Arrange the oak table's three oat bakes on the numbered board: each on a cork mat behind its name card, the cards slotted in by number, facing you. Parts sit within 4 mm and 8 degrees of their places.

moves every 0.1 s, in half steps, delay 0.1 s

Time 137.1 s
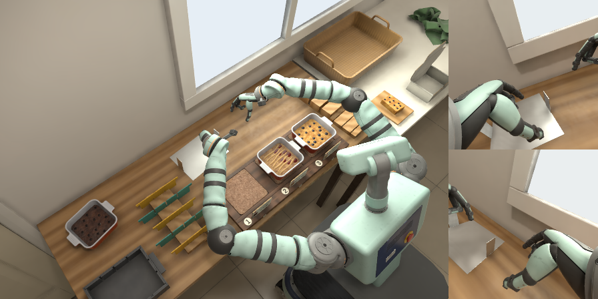C558 R508774463473589464422501562044t512501605i513578606m505537562e613742454 L483774431529589535578499437044t513499605i513422605m505464562e495748326

R502498498 L504498500
hold
hold
hold
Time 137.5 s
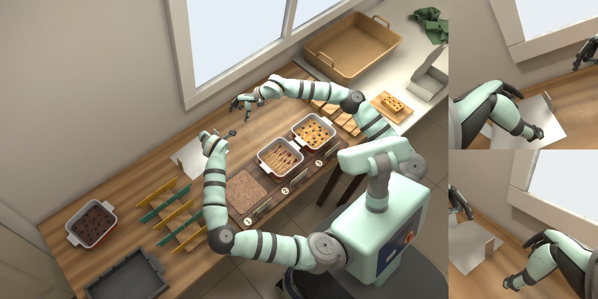C558 R507775463472589465422500562044t512501605i513578606m505537562e612743454 L482775431528589536578500438044t513499605i513422605m505464562e495749327

hold
R506496499
hold
hold
hold
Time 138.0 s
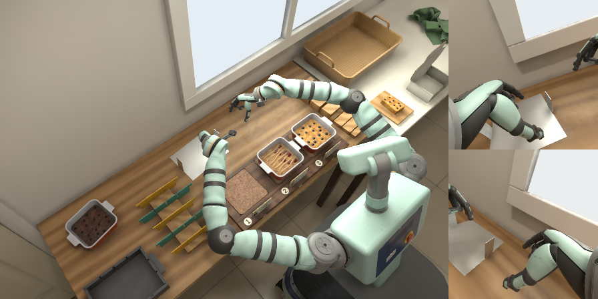C558 R507775463472589465422500563044t512501605i513578606m505537562e612743454 L482775431528589536578500438044t513499605i513422605m505464562e495749327

B500502500
B500507500
B501514500
B501521500
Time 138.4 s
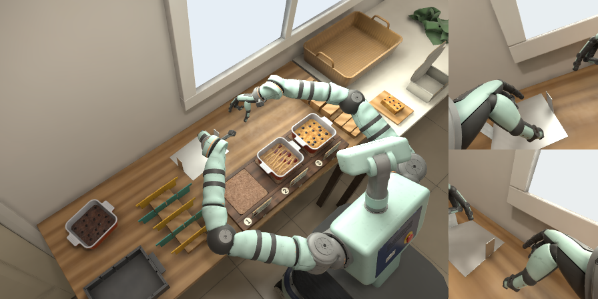C558 R506775462472589465422500562044t512501605i513578606m505537562e611743453 L481774430527589536578501438044t513499605i513422605m505464562e494749326

B501528501
B501535501
B501541501
B502547501
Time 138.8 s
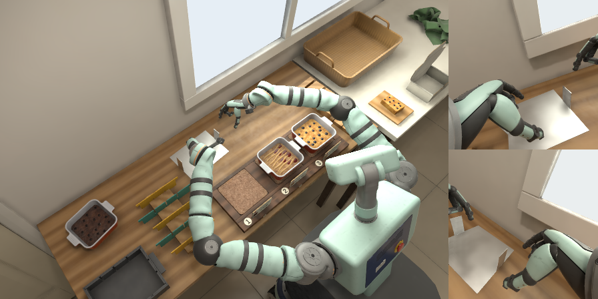C558 R495775453472589465422500562044t512501605i513578606m505537562e602743446 L470775421528589536579500438044t513499605i513422605m505464562e484749318

B502552501
B502556501
B502561501
B502564501
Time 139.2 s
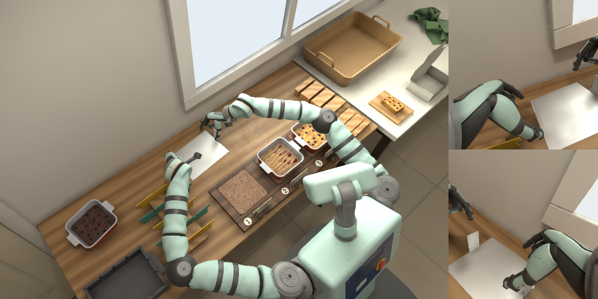C558 R479775440472589465422500562044t512501605i513578606m505537562e583743431 L453775408527589536579500438044t513499605i513422605m505464562e467749303

L500496496 B502566501
B503568502
B503570502
B502570501
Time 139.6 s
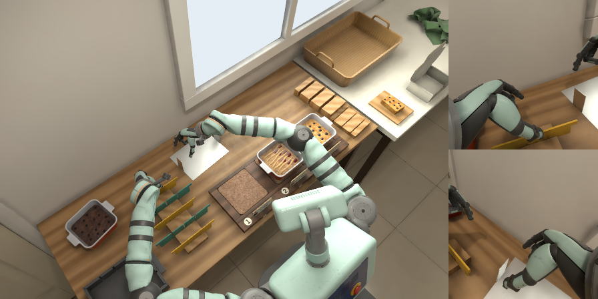C558 R452774418472589465421500562044t512501605i513578606m505537562e560743413 L427774386527589536579501439044t513499605i513422605m505464562e443749284

B502569501
B503568502
B503566501
B502563501
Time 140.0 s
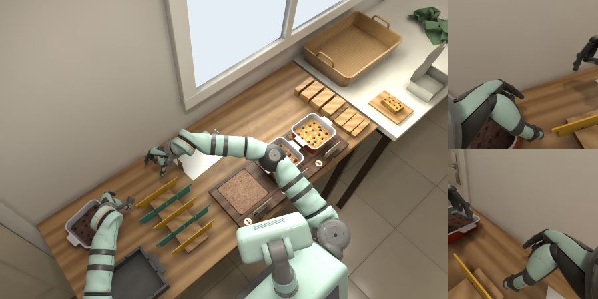C558 R430774400472589465421500561044t512501605i513578606m505537562e535743393 L405774368527589536579501439044t513499605i513422605m505464562e419749264

B502560501
B502556501
B502551501
B501546501
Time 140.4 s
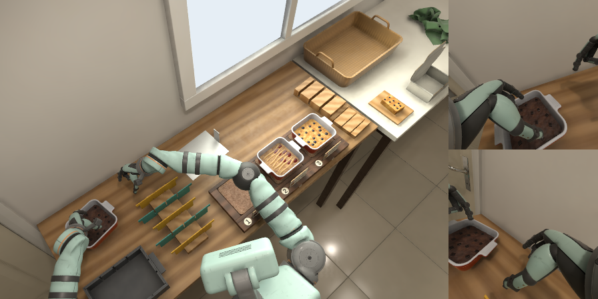C558 R406775381473589465421500561044t512501605i513578606m505537562e514743376 L381775349527589536579500439044t513499605i513422605m505464562e398749247

B501540501
B501534501
B501527501
B501520500
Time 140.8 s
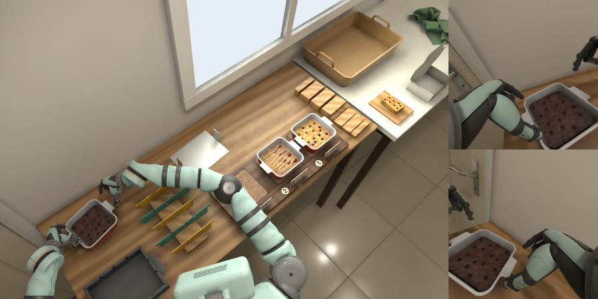C558 R392775370473589464421500561044t512501605i513578606m505537562e499743364 L368775337527589536580500440044t513499605i513422605m505464562e384749235

B501513500
hold
hold
hold
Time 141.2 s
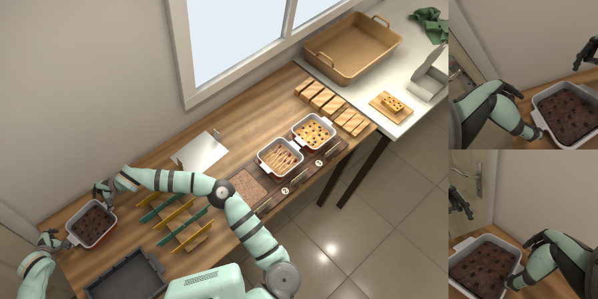C558 R389775367473589464421500561044t512501605i513578606m505537562e494743360 L364775334527589536580500440044t513499605i513422605m505464562e379749231

hold
hold
hold
hold
